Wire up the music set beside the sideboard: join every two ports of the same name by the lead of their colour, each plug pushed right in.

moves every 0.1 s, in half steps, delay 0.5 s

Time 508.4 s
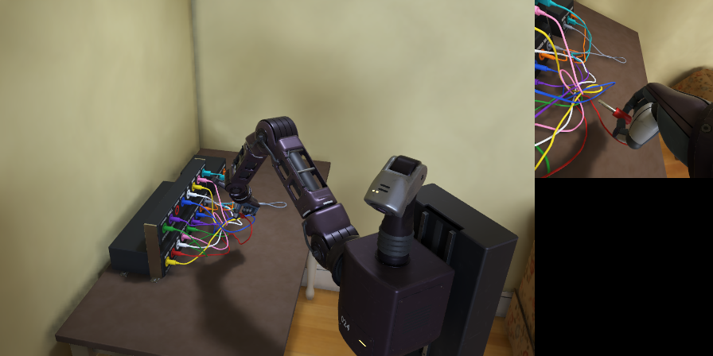C529 R479726594476597500560515579002t516528590i515548591m505538553r492536547l481535542e505630539

R411502504499476501500
R421508508499486501500
R435512508e466566514
R452510505e470558510
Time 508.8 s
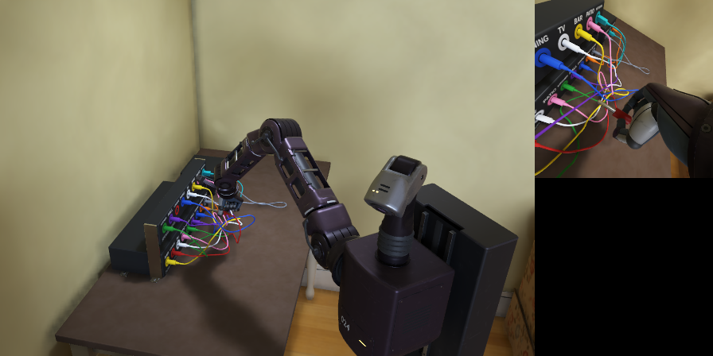C529 R464723593475596490536519591002t515528590i516548591m505538553r492536547l481535542e508631541

R472506503
hold
R499500496501500501500
hold
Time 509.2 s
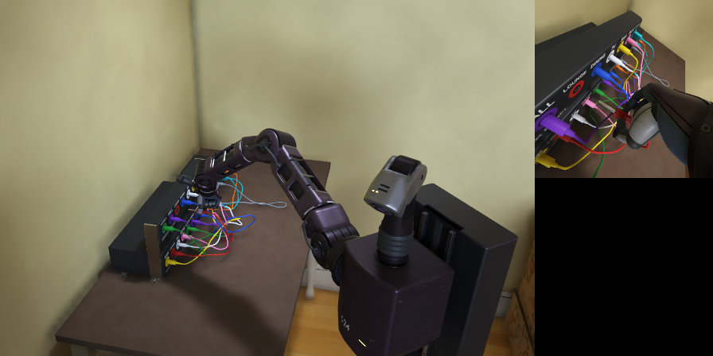C529 R448723595477596484522521595002t515528590i516548591m505538553r492536547l481535542e505641546

R500500494
hold
hold
hold
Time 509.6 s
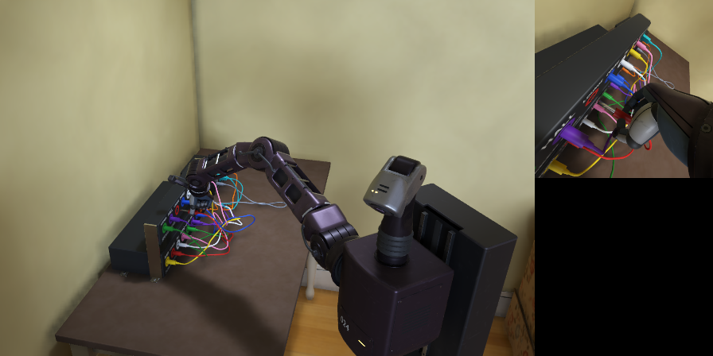C529 R443724596477596484522521595002t515528590i516548591m505538553r492536547l481535542e501647547

hold
R500502494
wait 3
R497502497501502501500
R493502499501504504500
R489502500501506504500
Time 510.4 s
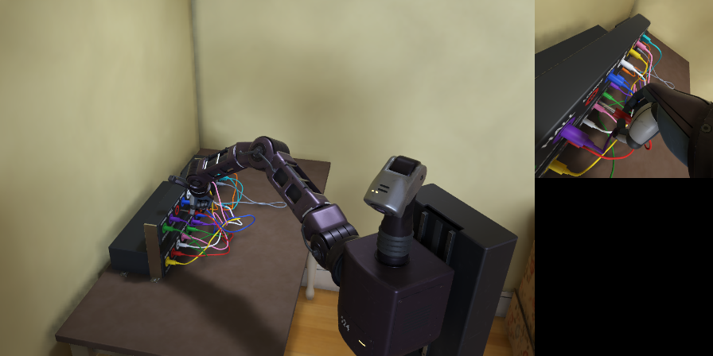C529 R443724596477596484522521595002t515528590i516548591m505538553r492536547l481535542e501647547

R487502499501506504500
R487502499
R486502497501502504500
R490500499506504517500
R494500497508506531500
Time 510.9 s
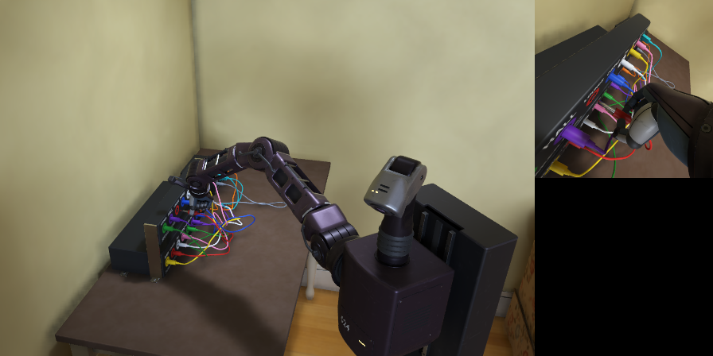C529 R442725596475596485523521595002t515528590i516548591m505538553r492536547l481535542e501648547

R501498496511508540500
R503500494511508540500
R501500493507506527500
hold
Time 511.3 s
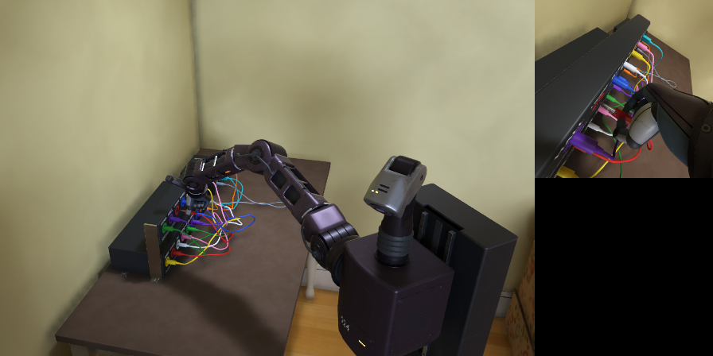C529 R440725596473595486525521595002t515528590i516548591m505538553r492536547l481535542e500650547

hold
hold
Ri504483488
R500500494
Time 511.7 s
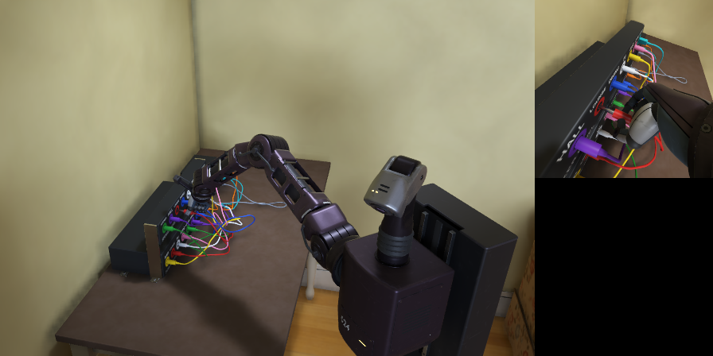C529 R439725597451587494525521595002t515528590i516548591m505538553r492536547l481535542e500643544

hold
Rt502517491
hold
R500498494500502500500t503523485i505478482
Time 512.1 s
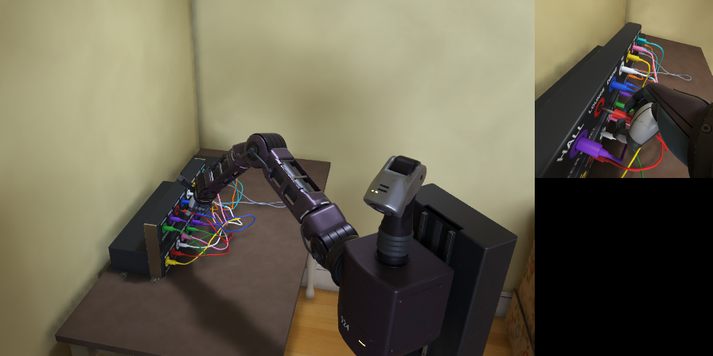C529 R438725597447585495525521595002t515528590i516548591m505538553r492536547l481535542e499642543

R500496492500504500500t504524483i506477480
R497496491500506500500t504525483
R489496494
R484498499
